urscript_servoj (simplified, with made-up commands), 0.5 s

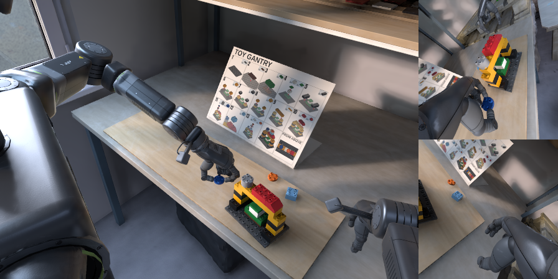R joints 73 44 -85 80 77 -43 4, 582 -204 89, 0 0 -100, 83 55 0, 54, tips 14 12 124, 23 80 125, 6 81 125, -10 40 66, -21 39 59. L joints 77 51 -104 115 44 -42 46, 428 134 63, 1 0 -100, -79 61 0, 16, tips 17 -25 107, 18 -67 108, 6 -44 69, -10 -41 62, -21 -40 56. Torso joints 353. Base. Camera 73 -343 705, 43 64 -63, 83 -56 0
right: servoj([1.2726, 0.7632, -1.4912, 1.3905, 1.3362, -0.7588, 0.0685])
right: rq_move(112)
right: set_thumb([0.014, 0.012, 0.124])
right: set_index([0.023, 0.080, 0.125])
right: set_middle([0.006, 0.081, 0.125])
right: set_ring([-0.010, 0.040, 0.066])
right: set_little([-0.021, 0.039, 0.059])
left: servoj([1.3430, 0.8938, -1.8132, 2.0039, 0.7645, -0.7321, 0.8007])
left: rq_move(212)
left: set_thumb([0.017, -0.025, 0.107])
left: set_index([0.018, -0.067, 0.108])
left: set_middle([0.006, -0.044, 0.069])
left: set_ring([-0.010, -0.041, 0.062])
left: set_little([-0.021, -0.040, 0.056])
set_torso([0.353])
set_base([0.000, 0.000, 0.0000])

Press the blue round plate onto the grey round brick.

right: servoj([1.2726, 0.7629, -1.4910, 1.3891, 1.3371, -0.7588, 0.0672])
right: rq_move(113)
right: set_thumb([0.015, 0.012, 0.124])
right: set_index([0.023, 0.081, 0.125])
right: set_little([-0.021, 0.039, 0.060])
left: servoj([1.6070, 0.8648, -1.7551, 2.0694, 1.1070, -0.8838, 0.6898])
left: rq_move(220)
left: set_thumb([0.018, -0.026, 0.105])
left: set_index([0.018, -0.065, 0.107])
left: set_ring([-0.010, -0.041, 0.061])
left: set_little([-0.020, -0.040, 0.056])
set_base([0.000, 0.000, 0.0001])
